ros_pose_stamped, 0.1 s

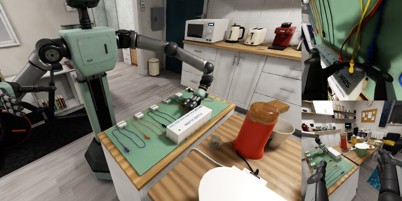R 467 -363 381, 71 69 -15, 71 -70 8, 126, tips 0 -75 145, 23 74 147, 0 74 147, -23 74 147. L 609 388 39, 9 -69 -71, 1 72 -70, 5, tips 0 12 128, 23 -87 141, 0 -10 130, -23 -87 142. Base. Camera 1065 -334 624, -67 53 -53, 64 77 -4
right_pose: {position: {x: 0.4671, y: -0.3635, z: 0.3809}, orientation: {x: -0.692, y: -0.314, z: -0.611, w: 0.222}}
right_gripper: {position: 0.1261}
right_thumb: {thumb_x: 0.0000, thumb_y: -0.0753, thumb_z: 0.1451}
right_index: {index_x: 0.0230, index_y: 0.0736, index_z: 0.1467}
right_middle: {middle_x: 0.0000, middle_y: 0.0736, middle_z: 0.1467}
right_ring: {ring_x: -0.0230, ring_y: 0.0736, ring_z: 0.1467}
left_pose: {position: {x: 0.6095, y: 0.3880, z: 0.0395}, orientation: {x: -0.011, y: 0.926, z: -0.376, w: 0.045}}
left_gripper: {position: 0.0050}
left_thumb: {thumb_x: 0.0000, thumb_y: 0.0123, thumb_z: 0.1275}
left_index: {index_x: 0.0230, index_y: -0.0868, index_z: 0.1415}
left_middle: {middle_x: 0.0000, middle_y: -0.0103, middle_z: 0.1296}
left_ring: {ring_x: -0.0230, ring_y: -0.0866, ring_z: 0.1416}
base: {forward: 0.0000, left: 0.0000, turn_left: 0.000}

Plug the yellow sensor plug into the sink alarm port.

right_pose: {position: {x: 0.4669, y: -0.3637, z: 0.3808}, orientation: {x: -0.692, y: -0.314, z: -0.611, w: 0.222}}
left_pose: {position: {x: 0.6151, y: 0.3882, z: 0.0395}, orientation: {x: -0.010, y: 0.926, z: -0.375, w: 0.046}}
left_gripper: {position: 0.0000}
left_thumb: {thumb_x: 0.0000, thumb_y: -0.0055, thumb_z: 0.1153}
left_index: {index_x: 0.0230, index_y: -0.0891, index_z: 0.1399}
left_middle: {middle_x: 0.0000, middle_y: 0.0178, middle_z: 0.1068}
left_ring: {ring_x: -0.0230, ring_y: -0.0887, ring_z: 0.1401}
